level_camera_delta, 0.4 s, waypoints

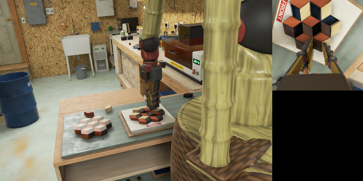R 42 428 952, -1 100 0, -71 -1 70, 25. Base. Camera 499, -3 35 94, 100 7 0

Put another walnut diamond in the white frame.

R500503500500500500510 B500500500
